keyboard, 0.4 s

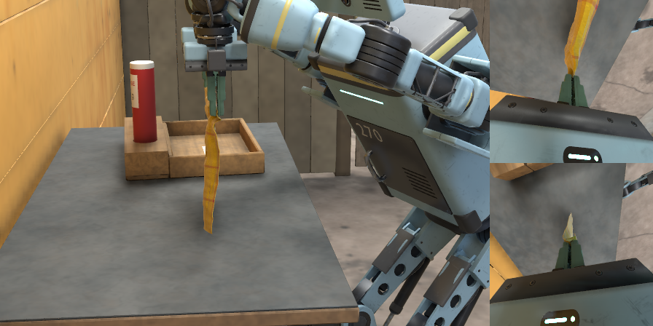R -77 320 1678, 0 100 0, 99 0 10, 3. L -56 321 1464, 0 100 0, 100 0 10, 3. Base. Camera 572, 0 28 96, 100 1 0

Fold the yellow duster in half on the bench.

R> d32 f21 w2 x3 L> d32 f20 w4 z3
